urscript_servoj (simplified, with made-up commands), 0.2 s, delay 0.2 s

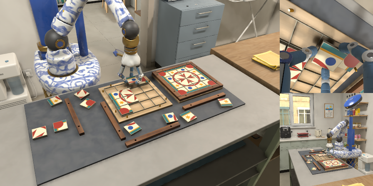R joints -98 35 -68 117 40 55 -80, 342 273 58, 0 0 -100, 1 100 0, 50, tips 0 -28 146, 32 16 147, -32 16 147. Torso joints 521. Base. Camera 1181 -119 680, -70 37 -61, 46 89 1
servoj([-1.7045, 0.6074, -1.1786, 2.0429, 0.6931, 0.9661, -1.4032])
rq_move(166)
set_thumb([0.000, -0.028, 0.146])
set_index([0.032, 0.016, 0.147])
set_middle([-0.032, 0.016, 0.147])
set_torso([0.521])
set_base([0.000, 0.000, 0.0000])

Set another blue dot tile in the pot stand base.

servoj([-1.6928, 0.6217, -1.1538, 2.0633, 0.7121, 0.9264, -1.4155])
rq_move(193)
set_index([0.024, 0.014, 0.145])
set_middle([-0.024, 0.014, 0.145])
set_base([0.000, 0.000, 0.0002])
